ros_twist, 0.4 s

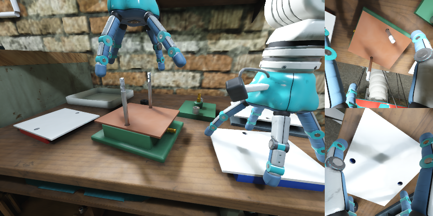R 379 -119 26, 0 1 -100, 97 -23 0, 126, tips 0 -71 123, 83 0 118, 0 71 124, -84 0 118. L 413 108 152, -1 0 -100, 87 -49 -1, 126, tips 0 72 123, 96 0 109, 0 -73 123, -96 0 108. Base. Head 10 22. Camera 171 16 169, 91 16 -38, 18 -98 0

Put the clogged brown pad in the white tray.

right_twist: {linear: {x: 0.098, y: -0.053, z: 0.065}, angular: {x: -0.01, y: 0.00, z: 0.19}}
right_gripper: {position: 0.126}
right_thumb: {thumb_x: 0.000, thumb_y: -0.004, thumb_z: -0.002}
right_index: {index_x: 0.016, index_y: 0.000, index_z: -0.006}
right_middle: {middle_x: 0.000, middle_y: 0.005, middle_z: -0.002}
right_ring: {ring_x: -0.029, ring_y: 0.000, ring_z: -0.023}
left_twist: {linear: {x: 0.001, y: 0.002, z: -0.171}, angular: {x: 0.01, y: -0.02, z: -0.02}}
left_gripper: {position: 0.126}
left_thumb: {thumb_x: 0.000, thumb_y: 0.000, thumb_z: 0.000}
left_index: {index_x: 0.000, index_y: 0.000, index_z: 0.000}
left_middle: {middle_x: 0.000, middle_y: 0.000, middle_z: 0.000}
left_ring: {ring_x: 0.000, ring_y: 0.000, ring_z: 0.000}
cmd_vel: {linear: {x: 0.000, y: 0.000}, angular: {z: 0.000}}
head: {pan: 0.00, tilt: 0.00}
